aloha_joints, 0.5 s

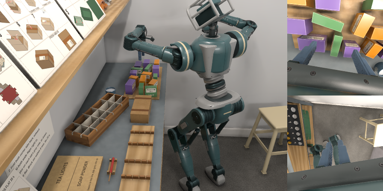R joints 100 64 -75 119 -75 109 73, 368 -275 250, 1 -1 -100, -27 -96 1, 15. L joints 105 43 -102 87 -79 89 92, 516 237 178, 0 0 -100, -75 66 0, 86. Torso joints 332. Base. Camera -1227 1102 943, 78 -39 -49, -46 -89 -3
[1.835, 0.751, -1.778, 1.519, -1.377, 1.558, 1.598, 0.78, 1.742, 1.124, -1.312, 2.071, -1.309, 1.897, 1.274, 0.13, 0.332, 0.000, 0.000, 0.000]

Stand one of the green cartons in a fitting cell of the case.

[1.749, 0.767, -1.806, 1.454, -1.437, 1.479, 1.512, 0.39, 1.742, 1.124, -1.312, 2.071, -1.309, 1.897, 1.274, 0.13, 0.332, 0.000, 0.000, 0.000]
